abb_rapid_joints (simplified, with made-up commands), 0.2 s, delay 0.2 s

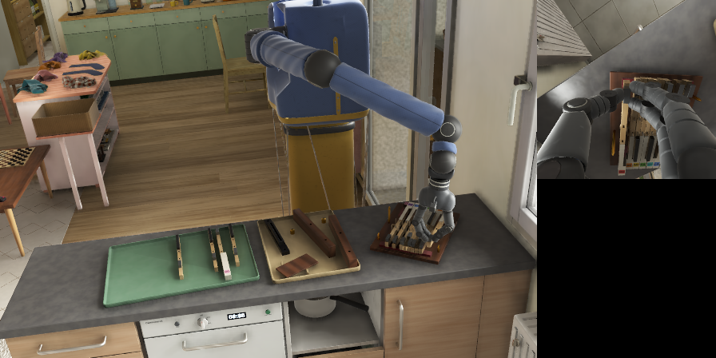R joints 97 -16 -123 57 -68 22 -75, 837 259 93, 0 -8 -100, -50 -86 7, 4, tips 0 -13 176, 15 14 177, -15 14 177. Torso joints 858. Base. Camera 2379 -223 1131, -89 -1 -45, 3 100 -8
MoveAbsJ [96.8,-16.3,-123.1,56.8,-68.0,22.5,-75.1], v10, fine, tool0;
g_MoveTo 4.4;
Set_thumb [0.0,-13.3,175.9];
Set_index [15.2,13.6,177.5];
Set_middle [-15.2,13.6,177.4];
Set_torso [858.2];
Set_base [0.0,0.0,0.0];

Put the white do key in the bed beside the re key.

MoveAbsJ [96.2,-16.8,-123.8,57.0,-67.5,20.8,-74.7], v30, fine, tool0;
g_MoveTo 0.0;
Set_thumb [0.0,12.8,161.9];
Set_index [15.2,-9.1,166.6];
Set_middle [-15.2,-9.4,166.5];
